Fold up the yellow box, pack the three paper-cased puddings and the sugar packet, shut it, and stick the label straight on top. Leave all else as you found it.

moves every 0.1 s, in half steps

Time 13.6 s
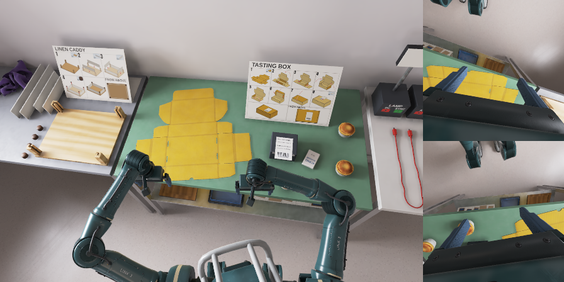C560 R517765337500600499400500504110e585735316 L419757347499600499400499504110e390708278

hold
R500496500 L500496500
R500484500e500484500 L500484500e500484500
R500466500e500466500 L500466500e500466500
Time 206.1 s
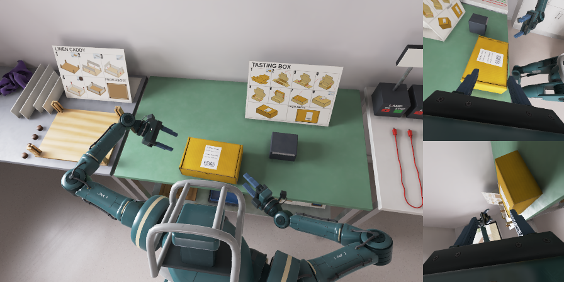C560 R511771354437508577497599487070e605734281 L433758396580557483479500402068e358722338

R530492494 L470484512
R506500500
hold
hold
hold
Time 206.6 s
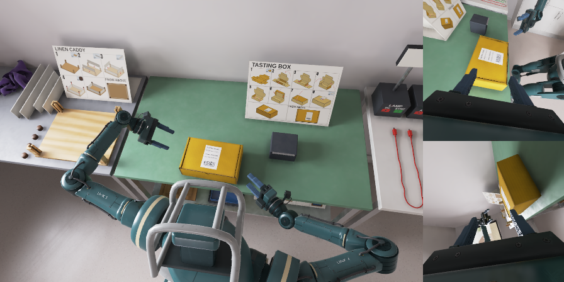C560 R513771353437508577496599487070e606734276 L432757397580557482479500402070e358722337

hold
hold
R497500501
hold
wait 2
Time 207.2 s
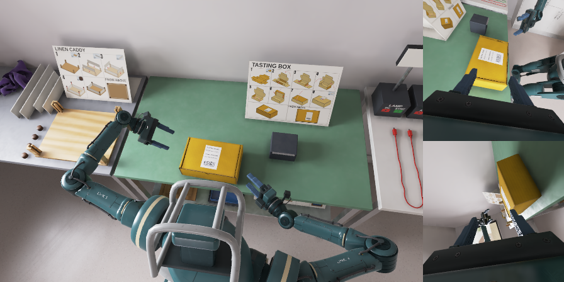C560 R513771354437508577497599487070e606734276 L432757397580557482479500402070e358722337

hold
hold
hold
hold
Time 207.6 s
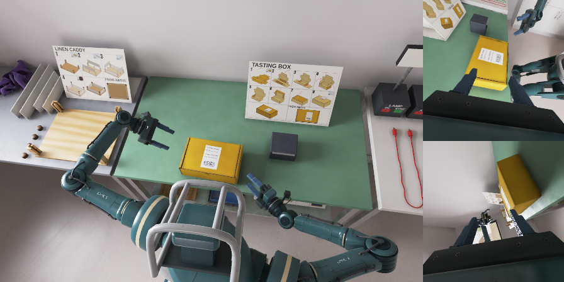C560 R513771354437508577496599487070e606734276 L432757397580557482479500402070e358722337

hold
hold
hold
hold
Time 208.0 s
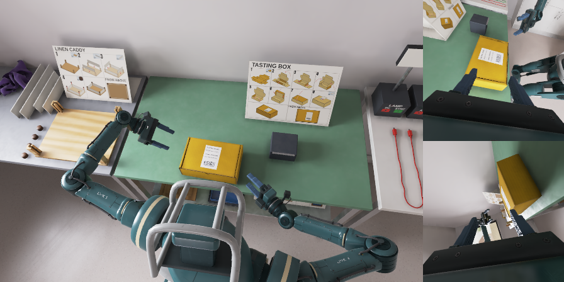C560 R513770354437508577496599487070e606734276 L432757397580557482479500402070e358722337

done
